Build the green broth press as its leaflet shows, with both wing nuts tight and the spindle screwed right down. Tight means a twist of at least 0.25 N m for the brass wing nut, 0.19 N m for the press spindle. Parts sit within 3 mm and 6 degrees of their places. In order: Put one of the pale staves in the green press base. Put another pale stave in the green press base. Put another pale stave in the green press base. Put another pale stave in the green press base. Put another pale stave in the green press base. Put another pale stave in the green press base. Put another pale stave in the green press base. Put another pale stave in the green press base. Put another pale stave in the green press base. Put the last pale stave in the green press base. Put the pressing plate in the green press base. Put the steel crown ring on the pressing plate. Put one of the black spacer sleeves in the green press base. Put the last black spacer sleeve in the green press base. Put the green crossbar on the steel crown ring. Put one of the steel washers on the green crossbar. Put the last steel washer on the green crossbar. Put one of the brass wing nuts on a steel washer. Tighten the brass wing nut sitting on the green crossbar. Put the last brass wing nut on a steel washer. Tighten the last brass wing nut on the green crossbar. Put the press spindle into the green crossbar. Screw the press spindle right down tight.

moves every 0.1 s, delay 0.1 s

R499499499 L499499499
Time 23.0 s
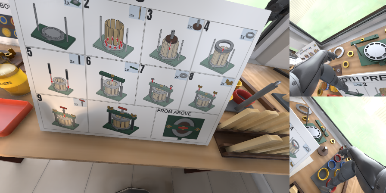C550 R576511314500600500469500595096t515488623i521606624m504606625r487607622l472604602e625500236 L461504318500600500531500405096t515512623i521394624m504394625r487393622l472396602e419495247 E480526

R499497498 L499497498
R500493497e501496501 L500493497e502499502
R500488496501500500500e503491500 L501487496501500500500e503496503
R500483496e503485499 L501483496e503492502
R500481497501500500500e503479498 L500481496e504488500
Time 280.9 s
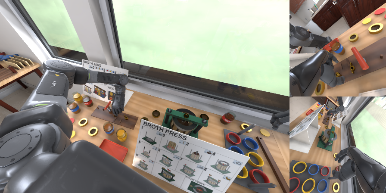C548 R638598296500600500423500563031t515523624i523569625m507570625r490540566l479539559e633545212 L450652354501600499536500593034t515487624i515420626m506456574r490460566l479461560e416562334 E527548

L482517503501521501500
L493510502
hold
hold
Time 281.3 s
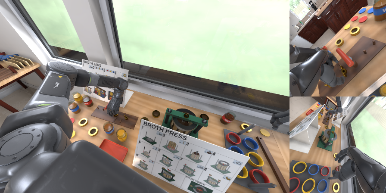C548 R638598296500600500423500563031t515523624i523569625m507570625r490540566l479539559e633545212 L445657355500600500553500585034t515487624i515420626m506456574r490460566l479461560e417563334 E527548

hold
hold
L500505499
L500512500
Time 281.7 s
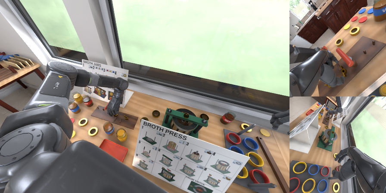C548 R638598296500600500423500563031t515523624i523569625m507570625r490540566l479539559e633545212 L445658355500600500553500585034t515487624i515420626m506456574r490460566l479461560e417563335 E527548

L500515500
L500513500t500497500i500503500
L500508499t500495500i500505500
Li500505500
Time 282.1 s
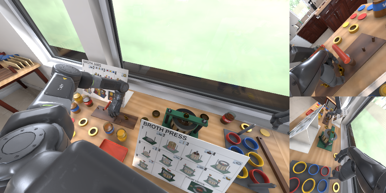C548 R638598296500600500423500563031t515523624i523569625m507570625r490540566l479539559e633545212 L446663355500600500553500585030t515484624i515422626m506456574r490460566l479461560e419567335 E527548

Lt500496500i500505500
L499499499t500497500i500506500
Lt500501500i500503500
Lt500496500i500504499
Lt500491499i501508498m500500497r500500498l500500498
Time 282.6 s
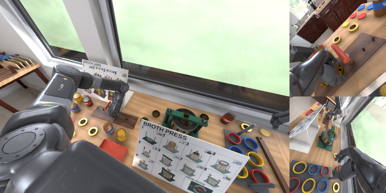C548 R638598296500600500423500563031t515523624i523569625m507570625r490540566l479539559e633545212 L446663355500600500553500585027t515483624i515427626m506456574r490460566l479461560e419567335 E527548

L499497499t501489498i501509498r500500497
L499486499t501488498i501510498m500500497l500500497e497490501
L502473499500498500500m500500497r500500497
L516463497500489500500m500500497r500500497l501500498
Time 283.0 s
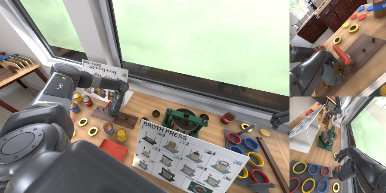C548 R638598296500600500423500563031t515523624i523569625m507570625r490540566l479539559e633545212 L446658355500600500552500586025t515481624i515427625m506456570r490460562l479461557e418563335 E527548

L531461494500478500500t500490499m500500497r500500497l501499498
L548464491500466500500
L558468490500458500500m500500497r500500497l500500498e507493504
L564471488500454500500e507493504
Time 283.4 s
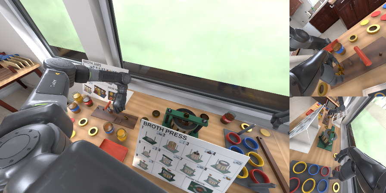C548 R638598296500600500423500563031t515523624i523569625m507570625r490540566l479539559e633545212 L462644353500600501514499599025t515482624i515427625m506456567r491460559l479460554e418559336 E527548

L565471488500452500500m500500497r499499498l500500498e503493502
L565471488500453499500e501492501
L564471488500453499500e499491500
L566470488500452499500m500499499r500499499l500499499e501489501
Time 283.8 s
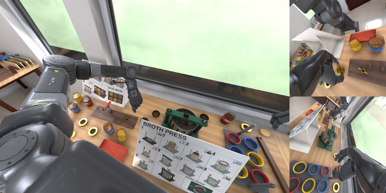C548 R638598296500600500423500563031t515523624i523569625m507570625r490540566l479539559e633545212 L488634348499600500452499588025t515482624i515427625m506456564r490459558l479460552e419556336 E527548

L565471488500453499500e503485502
L565471489501453498500e511480505
L562473489501455499500t501489498r500499499l500499499e518469506
L554475490501461498500e527465507
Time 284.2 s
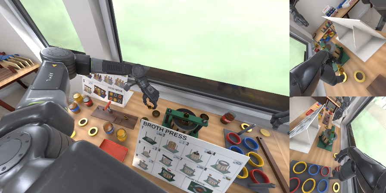C548 R638598296500600500423500563031t515523624i523569625m507570625r490540566l479539559e633545212 L513623344498600500409498542025t515481624i515427625m506455563r490458557l478459551e423548338 E527548

L545479491501467499500e529460505
L539482492501471499500e535459503
L534487493501474499500
L531492494501477499500e537473500
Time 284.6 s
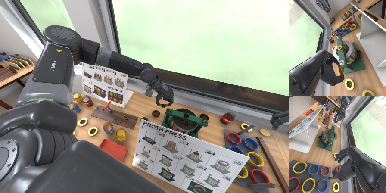C548 R638598296500600500423500563031t515523624i523569625m507570625r490540566l479539559e633545212 L530616341499600500400499502025t515481624i515427625m506455563r490458556l478458551e437532340 E527548

L525500495500481499500e526496503
L514507497e514510504
L503509499e502514504
L498506500500499499500e499509502
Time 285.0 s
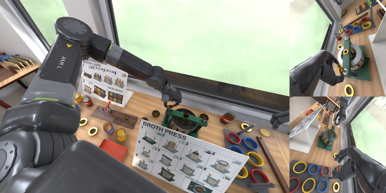C548 R637598296500600500423500563031t515523624i523569625m507570625r490540566l479539559e633545212 L537618340499600500401499486025t515481624i515427625m506455563r490458556l478458551e443533341 E527548

hold
hold
hold
hold
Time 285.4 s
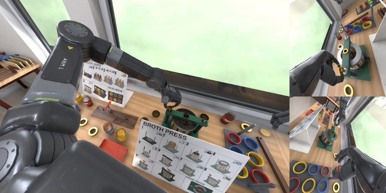C548 R638598296500600500423500563031t515523624i523569625m507570625r490540566l479539559e633545212 L537618340500600500401500485025t515481624i515427625m506455563r490458556l478458551e443534341 E527548

L499500500500500501500
L499502500500500502500e504504501
L499504500e501509502
L499505499499500501500e500511502
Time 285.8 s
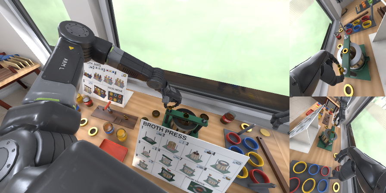C548 R638598296500600500423500563031t515523624i523569625m507570625r490540566l479539559e633545212 L537619340498600500401498485025t515481624i515427625m506455563r490458556l478458551e444535341 E527548

L499505500e499510502
L499505500
L499504500
L498505499
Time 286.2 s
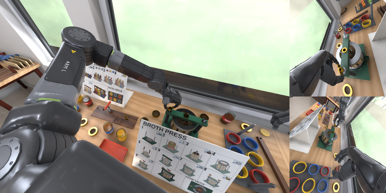C548 R638598296500600500423500563031t515523624i523569625m507570625r490540566l479539559e633545212 L537622340497600499401497485025t515481624i515427625m506455563r490458556l478458551e444538342 E527548

L499504499
L499504499
hold
L499499500
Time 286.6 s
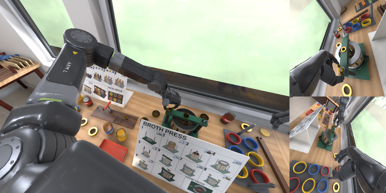C548 R638598296500600500423500563031t515523624i523569625m507570625r490540566l479539559e633545212 L537623340497600499401497485025t515482624i515428625m506455563r490458556l478458551e444539342 E527548

hold
hold
L499499499
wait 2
Lt501490498i501509499r500499500
Lt500495500i500504500
Lt500500501i500499500r500501500
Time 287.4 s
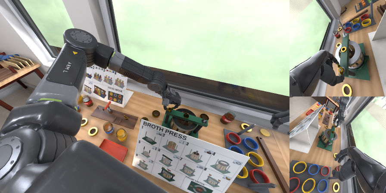C548 R638598296500600500423500563031t515523624i523569625m507570625r490540566l479539559e633545212 L537623340497600499401497485028t515483625i515427625m506455563r490458556l478458551e444539342 E527548

Lt500501500r500501500
Lt500501500i500498500
Lt500502499i500498500
Li500498500
hold
Lt501500500i500498500m500501504r500502502l500501501
L500499495t500499500m500502507r500501506l501502505
L504499488501500499500m500501507r500501505l500501504
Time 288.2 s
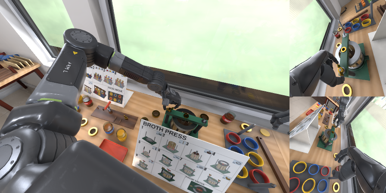C548 R638598296500600500423500563031t515523624i523569625m507570625r490540566l479539559e633545212 L537623340497600499401497485030t515485624i515423625m506457567r490460559l478459553e444539342 E527548

L507500487m500500506l501502504
L508501494m500499504r500500502l501502503
L504502501500500499500r500500502l501501503
L498503504r500500502
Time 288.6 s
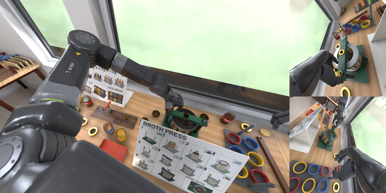C548 R638598296500600500423500563031t515523624i523569625m507570625r490540566l479539559e633545212 L540624337498600500401498485030t515485624i515423625m506456573r490460563l479462557e447540343 E527548

L493502508501500498500m500500501r500500502
L492500513501499498500r500500502l500500501
L496499517l500500501
L502499520r500500501
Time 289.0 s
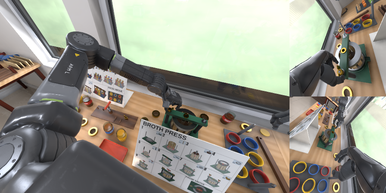C548 R637598297500600500423500563031t515523624i523569625m507570625r490540566l479539559e633545212 L539624341500600500401500484029t517484624i515423625m506456574r491460565l479461559e444541343 E527548

L510500519
L516500515t497500500
L519499506500499500500e521500501
L520498498t497497500e522498500
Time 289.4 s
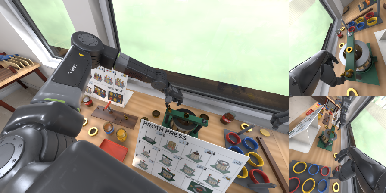C548 R638598297500600500423500563031t515523624i523569625m507570625r490540566l479539559e633545212 L544625347500600500401500483033t515488624i515423625m506456574r491460565l479461559e450542343 E527548

L518498490
L513499483t499494500
L506498479500499499500t501494500
L499499477t503494500
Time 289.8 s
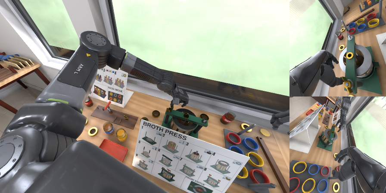C548 R637598296500600500423500563031t515523624i523569625m507570625r490540566l479539559e633545212 L550625342500600500401500483031t510485624i515423625m506456574r491460565l479461559e455541343 E527548

L490500479t505496500
L483500482500499500500t506498500
L478500490t506501501
L476500498t505504501e482497499
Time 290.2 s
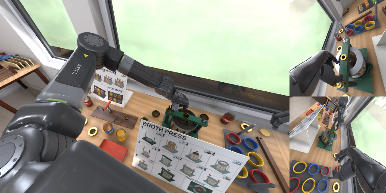C548 R637598296500600500423500563031t515523624i523569625m507570625r490540566l479539559e632545212 L545625336500600501402500482024t515478624i515423625m506456574r491460565l479461559e450542343 E527548

L477501508500499500500t503506501
L482500515t501507500
L490499519500499500500
L497499522t497505500
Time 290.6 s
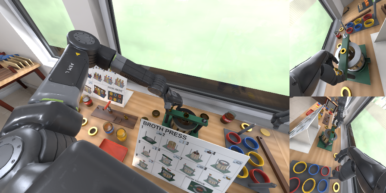C548 R638597297500600500423500563031t515523624i523569625m507570625r490540566l479539559e633544212 L539624341500600500402500481029t520483624i515423625m506456574r491460565l479461559e445540343 E527548

L506499520t495504500
L512499517t494503500
L517499510500499500500t493500500
L520499503t494497500
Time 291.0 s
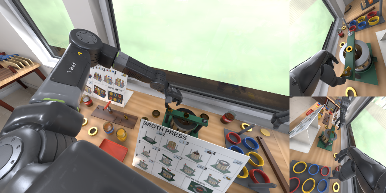C548 R638597296500600500423500563031t515523624i523569625m507570625r490540566l479539559e633544212 L543625347500600500402500480036t516490625i515423625m506456574r491460565l479461559e450540343 E527548

L519499494t496495500
L517499487t498493500e518500500
L510499481t500492500e511500500
L503499478500499499500t503492500e504500500
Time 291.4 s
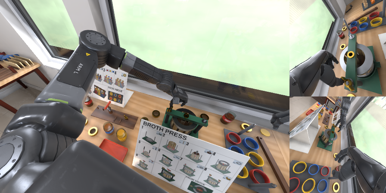C548 R638598296500600500423500563031t515523624i523569625m507570625r490540566l479539559e633545212 L549625344500600500402500480033t509487624i515423625m506456574r491460565l479461559e456541343 E527548

L495500477t505493499
L487499480500499500500t507495500
L481499486500499500500t507499500
L476500493t506503501
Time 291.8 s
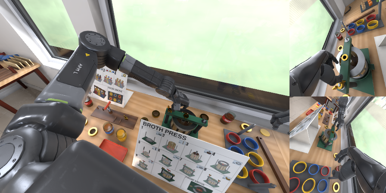C548 R637598296500600500423500563031t515523624i523569625m507570625r490540566l479539559e632545212 L546625337500600501402500479023t514477624i515423625m506456574r491460565l479461559e452541343 E527548

L476501502500499500500t504505501
L479501511500499500500t502507501
L486500518t500507500
L493499521500499500500t498506500
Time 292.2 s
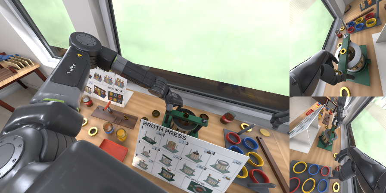C548 R638598297500600500423500563031t515523624i523569625m507570625r490540566l479539559e633545212 L539625340500600500403500477028t520482624i515423625m506456574r491460565l479461559e445541343 E527548

L501499521t496505500e507492499
L509499519t495504500
L515499514t494501500
L519498507500499500500
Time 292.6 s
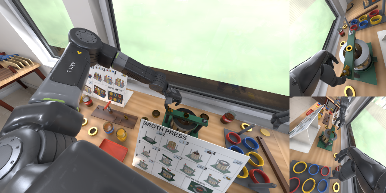C548 R638598296500600500423500563031t515523624i523569625m507570625r490540566l479539559e633544212 L542625347500600500403500477035t517490625i515423625m506456574r491460565l479461559e449539343 E527548

L520499498t495496500
L518499491t497494499
L514499484t499493499
L507499480500499499500t501492500
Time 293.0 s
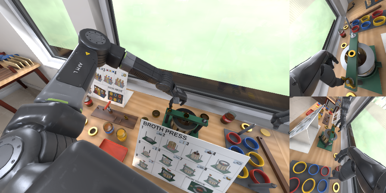C548 R638598296500600500423500563031t515523624i523569625m507570625r490540566l479539559e633544212 L549625345499600500403500476034t510488624i515423625m506456574r491460565l479461559e456540342 E527548

L499499477t503493500
L491499477t505494500
L484500481t507497500
L479500488500499500500t507501501e482502501
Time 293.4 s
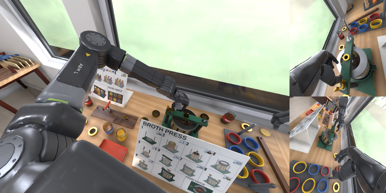C548 R637598296500600500423500563031t515523624i523569625m507570625r490540566l479539559e632544211 L547625337500600500403500475023t512478623i515423625m506456574r491460565l479461559e453541343 E527548

L476501498t506504501e481499500
L477500506t503506501e482497499
L481501514500499500500t501507501e484497499
L488499519t499507501e490496499
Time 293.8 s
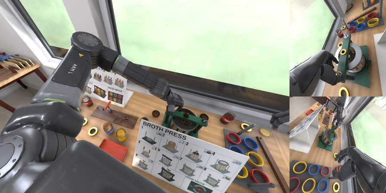C548 R637598296500600500423500563031t515523624i523569625m507570625r490540566l479539559e633545212 L539626339500600500403500474027t520481624i515423625m506456574r491460565l479461559e446541343 E527548

L497499522t497506500e502493499
L505500521t495504500
L512499517500499500500
L517498511t494500500
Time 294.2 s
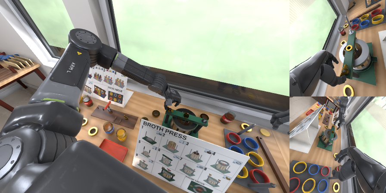C548 R638598296500600500423500563031t515523624i523569625m507570625r490540566l479539559e633545212 L541626347500600500404500473034t518489625i515423625m506456574r491460565l479461559e448539343 E527548

L520498503t494498499
L520499495t495495499
L516499487t498493499
L511499481500499499500t500492500
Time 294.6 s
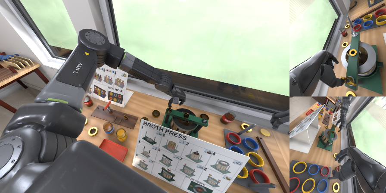C548 R638598296500600500423500563031t515523624i523569625m507570625r490540566l479539559e633544212 L548626346500600500404500472035t510489624i515423625m506456574r491460565l479461559e455540342 E527548

L503499478t503492500
L496499477t505493500
L488500480500499500500t507496501e491502501
L481500485t507500501e488501500
